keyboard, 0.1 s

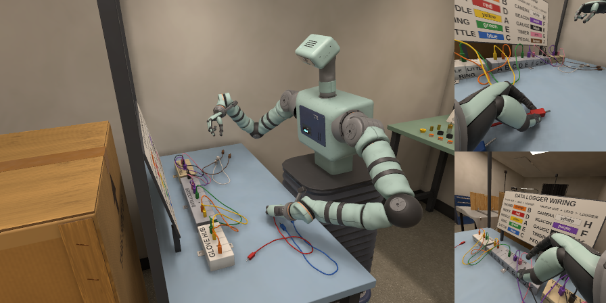R -70 476 1298, 20 77 -61, -82 -21 -53, 14, tips 12 21 105, 13 58 106, 5 37 62. L 146 699 993, 3 64 77, 100 0 -3, 1, tips 12 -29 104, 13 -47 105, 5 -37 55. Base. Camera 1535, -2 40 92, 100 5 0

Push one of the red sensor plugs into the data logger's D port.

R> x1 L> r11 x1
